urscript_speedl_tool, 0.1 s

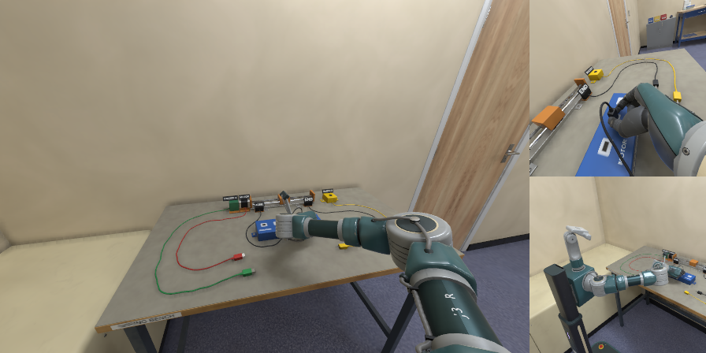R 159 463 639, -5 62 78, 98 -10 14, 2, tips 19 36 124, 16 62 125, 6 45 62, -10 43 56, -22 42 51. Base. Head -17 23. Camera 522, 0 38 92, 100 0 0

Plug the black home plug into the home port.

speedl(in_tool([0.063, 0.013, -0.039, 0.15, -0.01, 0.15]), a=5)
rq_move(255)
set_thumb([0.000, 0.000, 0.000])
set_index([0.000, 0.000, 0.000])
set_middle([0.000, 0.000, 0.000])
set_ring([0.000, 0.000, 0.000])
set_little([0.000, 0.000, 0.000])
set_base([0.000, 0.000, 0.00])
set_head([0.00, 0.00])
